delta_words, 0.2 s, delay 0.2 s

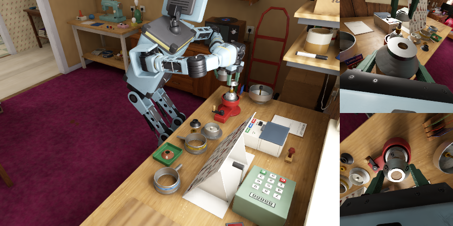R 364 715 1321, -1 100 0, 78 1 62, 65. L 346 765 1498, 8 33 -94, -100 -1 -9, 85. Base. Camera 1687, -2 58 81, 100 3 0

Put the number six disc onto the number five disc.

R down 27 tipaway 0 close 9 L up 1 away 1 close 15 B500500500
